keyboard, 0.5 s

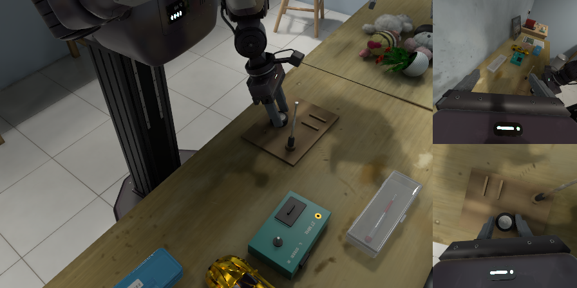R 128 586 663, 36 92 -15, -37 0 -93, 47. L 366 350 716, -30 39 -87, -95 -7 29, 110. Base. Camera 619, -3 72 70, 100 5 0

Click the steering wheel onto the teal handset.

R> x14
